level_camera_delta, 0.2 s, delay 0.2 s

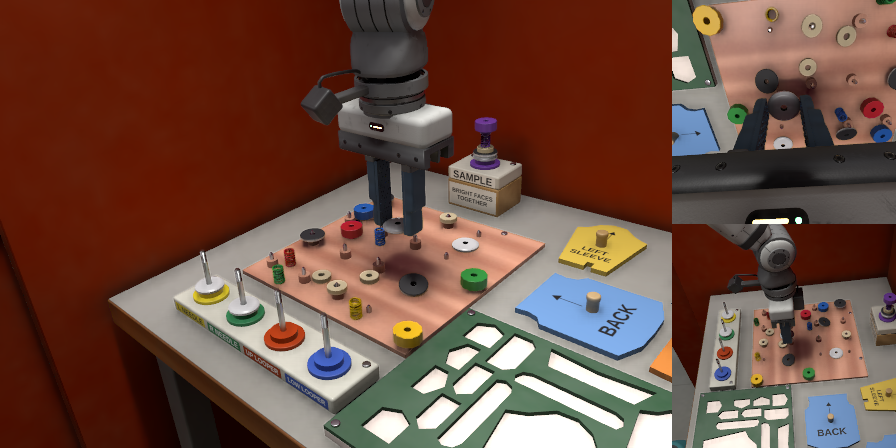R 40 286 575, 0 100 1, -71 0 71, 30. Base. Camera 368, -4 45 89, 100 9 0

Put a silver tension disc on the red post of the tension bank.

R428489439499500500490 B500500500
